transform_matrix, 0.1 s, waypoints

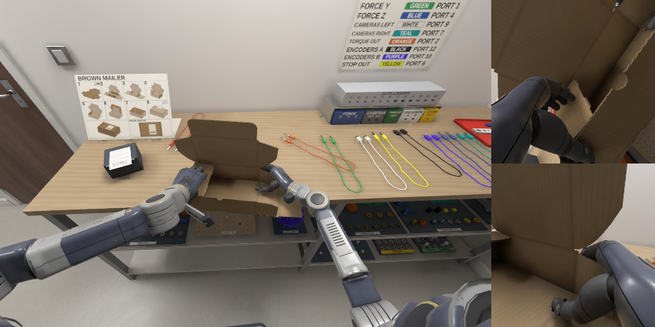R 597 -101 906, 36 70 -62, 84 4 54, 48, tips 24 17 124, 21 80 126, 4 81 125, -12 81 122, -27 83 110. L 538 123 954, 45 14 -88, -82 45 -35, 81, tips 15 1 126, 21 -94 126, 4 -97 126, -13 -93 122, -28 -93 107. Base. Head -5 44. Camera 111 -6 1471, 72 -6 -69, -9 -100 0
right matrix: -0.401 0.841 0.363 0.597 0.717 0.041 0.696 -0.101 0.570 0.539 -0.620 0.906; gripper: 0.048; thumb: 0.024 0.017 0.124; index: 0.021 0.080 0.126; middle: 0.004 0.081 0.125; ring: -0.012 0.081 0.122; little: -0.027 0.083 0.110
left matrix: -0.342 -0.823 0.453 0.538 -0.884 0.446 0.143 0.123 -0.320 -0.352 -0.880 0.954; gripper: 0.081; thumb: 0.015 0.001 0.126; index: 0.021 -0.094 0.126; middle: 0.004 -0.097 0.126; ring: -0.013 -0.093 0.122; little: -0.028 -0.093 0.107
base: 0.000 0.000 0.000
head: -0.089 0.768

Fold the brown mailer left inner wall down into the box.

right matrix: -0.409 0.833 0.373 0.599 0.728 0.051 0.683 -0.102 0.550 0.551 -0.628 0.896; gripper: 0.063; thumb: -0.006 0.003 0.121; index: 0.021 0.080 0.125; little: -0.027 0.082 0.110
left matrix: -0.340 -0.827 0.447 0.540 -0.877 0.451 0.168 0.123 -0.340 -0.334 -0.879 0.952; gripper: 0.080; thumb: 0.015 -0.001 0.126; index: 0.021 -0.093 0.126; little: -0.027 -0.095 0.107
base: 0.000 0.000 -0.001
